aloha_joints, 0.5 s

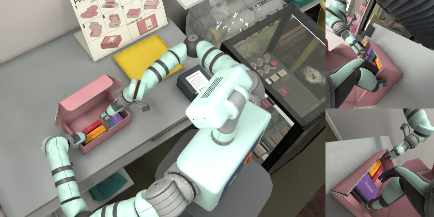R joints 70 36 -75 106 62 -66 29, 462 10 931, 34 -18 -93, 28 96 -8, 63, tips 12 1 105, 18 77 105, 4 77 106. L joints 36 44 -28 91 110 -87 -49, 487 188 902, 24 -5 -97, 15 99 -2, 3, tips 12 -32 104, 17 -47 105, 4 -49 105. Torso joints 300. Base. Camera -76 549 2340, 24 -42 -87, -80 -60 7
[0.632, 0.770, -0.492, 1.586, 1.916, -1.517, -0.851, 0.04, 0.012, -0.032, 0.104, 0.017, -0.047, 0.105, 0.004, -0.049, 0.105, 1.219, 0.635, -1.312, 1.854, 1.090, -1.160, 0.507, 0.78, 0.012, 0.001, 0.105, 0.018, 0.077, 0.105, 0.004, 0.077, 0.106, 0.300, 0.000, 0.000, 0.000]

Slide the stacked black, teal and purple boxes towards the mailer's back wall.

[0.632, 0.771, -0.492, 1.587, 1.915, -1.516, -0.849, 0.00, 0.018, -0.063, 0.085, 0.016, -0.024, 0.093, 0.004, -0.037, 0.099, 1.201, 0.626, -1.317, 1.832, 1.067, -1.139, 0.493, 0.78, 0.012, 0.002, 0.105, 0.018, 0.077, 0.105, 0.004, 0.077, 0.105, 0.300, 0.000, 0.000, 0.000]
